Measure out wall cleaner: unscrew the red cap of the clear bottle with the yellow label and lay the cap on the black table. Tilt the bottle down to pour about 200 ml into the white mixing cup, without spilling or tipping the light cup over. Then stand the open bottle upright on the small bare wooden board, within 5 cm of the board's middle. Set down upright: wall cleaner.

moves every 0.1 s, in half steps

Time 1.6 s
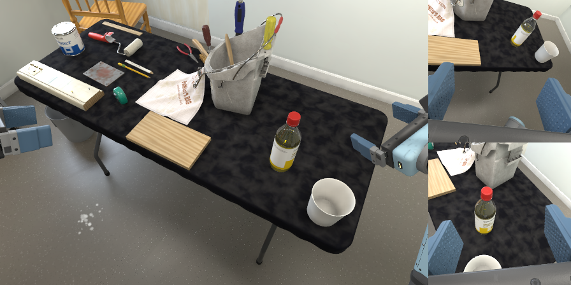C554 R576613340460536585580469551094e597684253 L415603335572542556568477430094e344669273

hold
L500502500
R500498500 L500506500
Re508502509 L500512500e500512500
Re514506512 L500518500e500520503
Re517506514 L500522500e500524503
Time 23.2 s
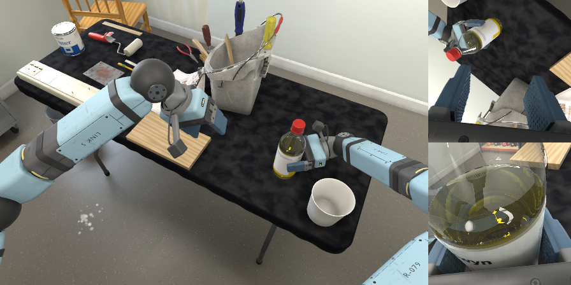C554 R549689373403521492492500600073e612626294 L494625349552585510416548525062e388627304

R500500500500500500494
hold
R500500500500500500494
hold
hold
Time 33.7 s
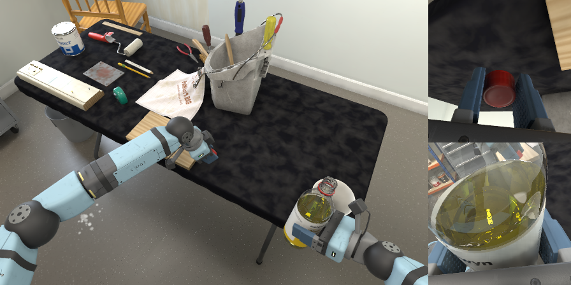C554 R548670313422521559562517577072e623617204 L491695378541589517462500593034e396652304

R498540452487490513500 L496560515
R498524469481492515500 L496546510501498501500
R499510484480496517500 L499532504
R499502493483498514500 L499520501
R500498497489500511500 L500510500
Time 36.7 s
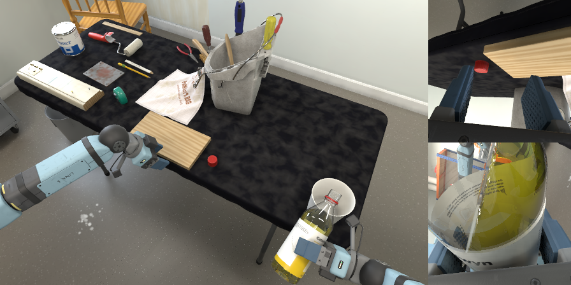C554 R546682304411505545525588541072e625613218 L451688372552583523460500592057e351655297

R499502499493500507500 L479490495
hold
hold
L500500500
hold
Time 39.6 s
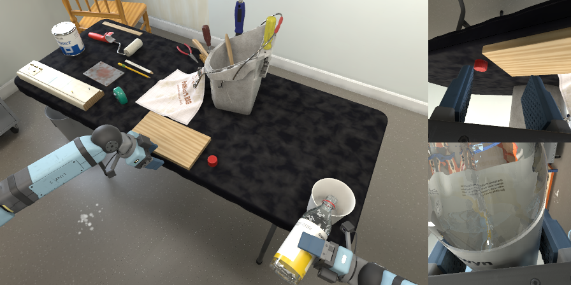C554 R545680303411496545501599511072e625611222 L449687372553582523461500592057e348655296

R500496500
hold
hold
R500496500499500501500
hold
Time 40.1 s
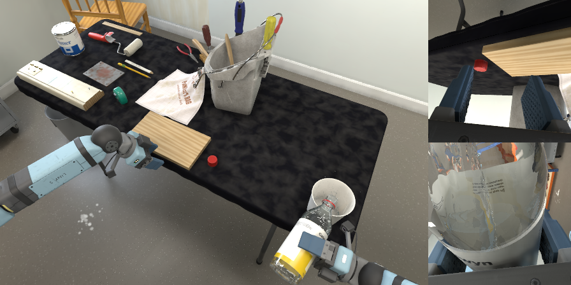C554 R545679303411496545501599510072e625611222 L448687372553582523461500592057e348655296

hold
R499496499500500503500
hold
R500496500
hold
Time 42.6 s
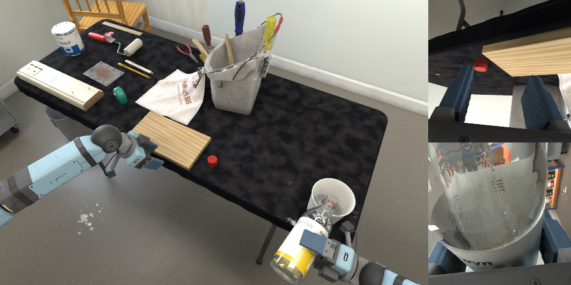C554 R545677303411494546496600506072e625610221 L448687372553582523461500592057e348655296

hold
hold
R500498500499500501500
hold
R500496500
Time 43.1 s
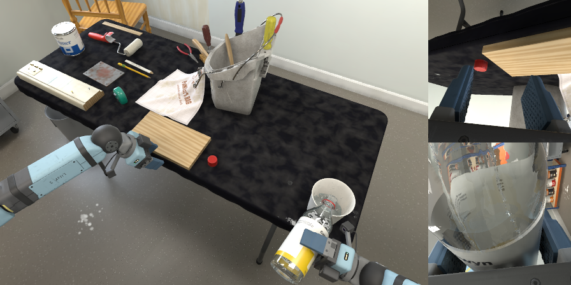C554 R545677303411494546495600504072e625610221 L448687372553582523461500592057e348655296

hold
R499496499499500501500
R499498499500500500500
R500508500509500494500
R500520500517500486500
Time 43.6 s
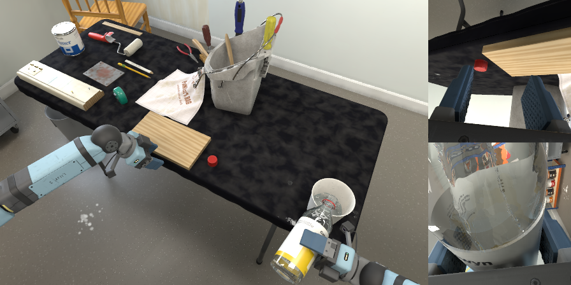C554 R545677303411494545497600506072e625610221 L448687372553582523461500592057e348655296

R501530501523500481500
R501532501526500478500
R501518504526500478500
R501500501524500479500
R500494500517500486500
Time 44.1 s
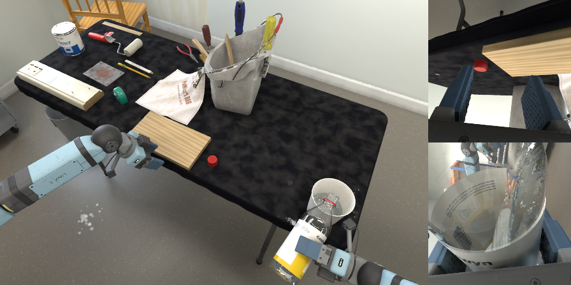C554 R546683304411502545517594530072e626614221 L449687372553582523461500592057e348655296

R500496500
hold
hold
hold
hold
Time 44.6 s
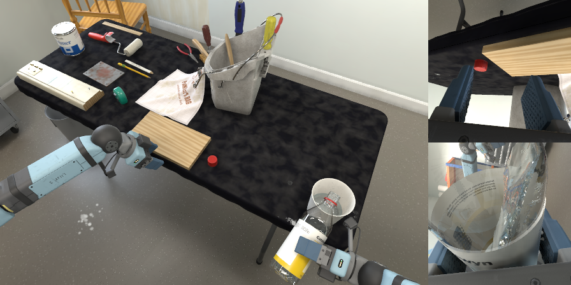C554 R546683304411502545519593532072e626614221 L448687372553582523461500592057e348655296

hold
hold
hold
hold
hold
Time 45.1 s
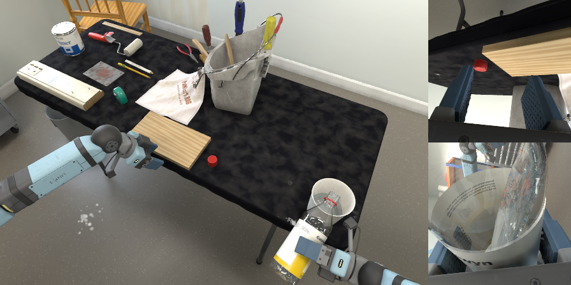C554 R546683304411502545519593532072e626614221 L448687372553582523461500592057e348655296

hold
hold
hold
hold
hold
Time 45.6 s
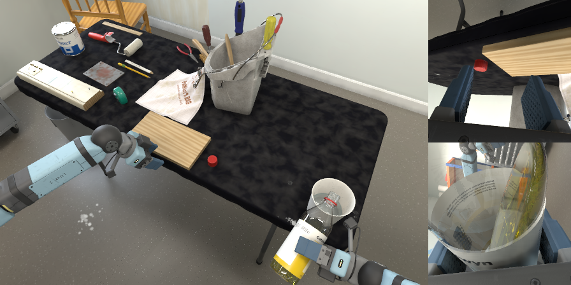C554 R546683304411502545519593532072e626614221 L448687372553582523461500592057e348655296

hold
hold
hold
hold
hold
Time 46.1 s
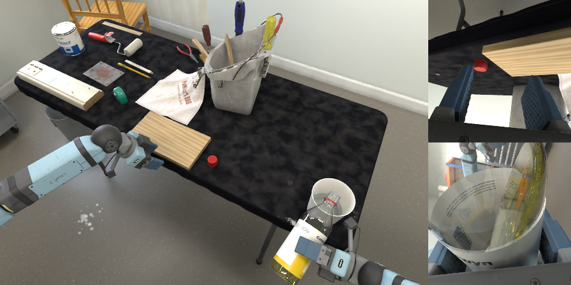C554 R546683304411502545519593532072e626614221 L448687372553582523461500592057e348655296

hold
hold
hold
hold
hold
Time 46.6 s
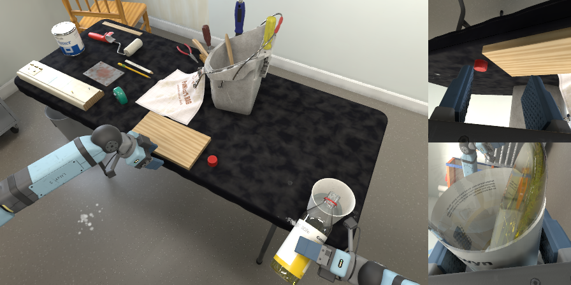C554 R546683304411502545519593532072e626614221 L448687372553582523461500592057e348655296

hold
hold
hold
hold
hold
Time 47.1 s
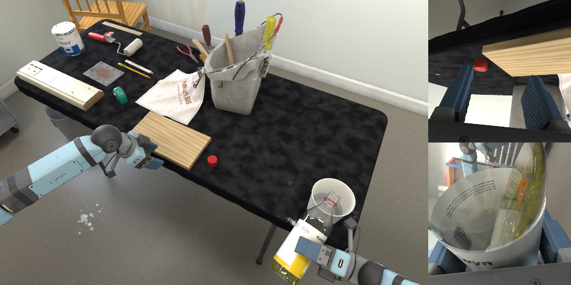C554 R546683304411502545519593532072e626614221 L448687372553582523461500592057e348655296

hold
hold
hold
hold
hold
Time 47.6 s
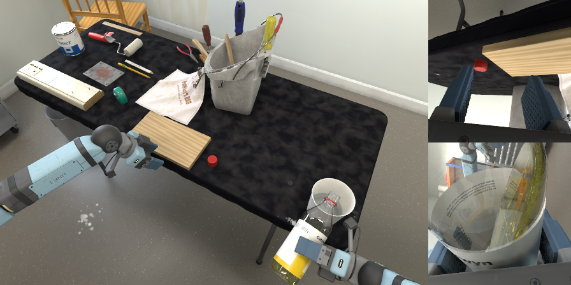C554 R546683304411502545519593532072e626614221 L448687372553582523461500592057e348655296

hold
hold
hold
hold
hold
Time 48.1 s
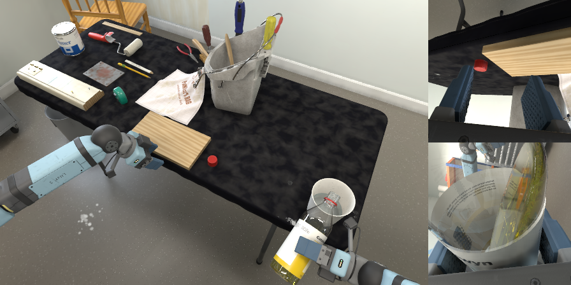C554 R546683304411502545519593532072e626614221 L448687372553582523461500592057e348655296

hold
hold
R493498498504498499500
R484498498510498499500
R472496500517496497500
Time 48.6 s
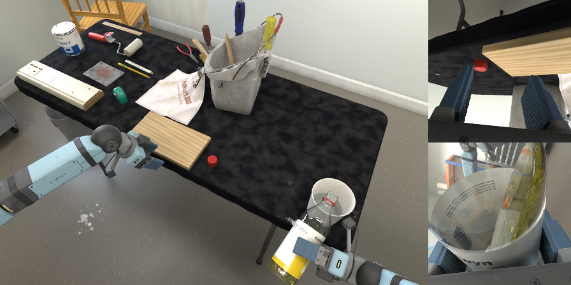C554 R545683304410502544519592535072e626615221 L448687372553582523461500592057e348655296

R460494499523494495500
R450494501530492493500
R446494502534492492500
R446494505533490491500
R445492506533488491500
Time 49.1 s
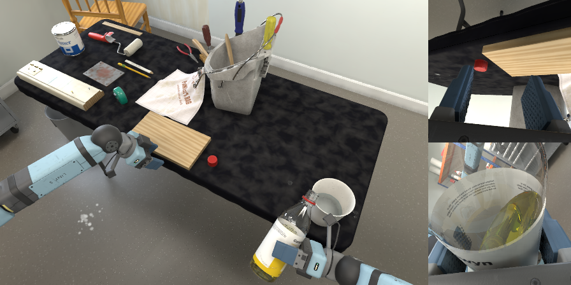C554 R531682304407497537522576562072e629625227 L449687372553582523461500592057e348655296

R442492509533486491500
R443492513533486491500
R445492520531486489500
R445492523531486489500
R443490530530484491500
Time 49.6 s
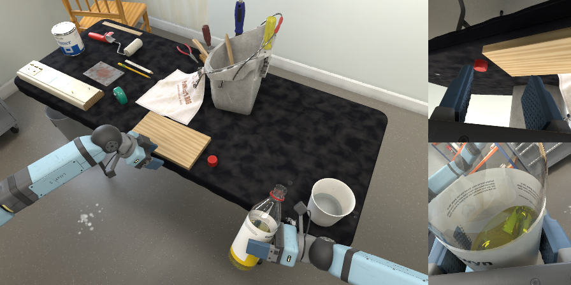C554 R515680309403497523518550585072e630635244 L448687372553582523461500592057e348655296

R443490536528482489500
R441488546528482486500
R440488556528484486500
R438486566526484486500
R441488574524484488500
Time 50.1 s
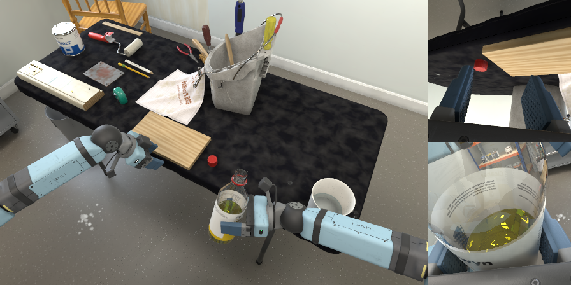C554 R498677323400505506507523597072e625645270 L448687372553582523461500592057e348655296

R442488581521484488500
R445488587517486489500e450514601
R448490590514490492500e449502594
R451492593511492492500e442504590
R452494594507494493500e441502583
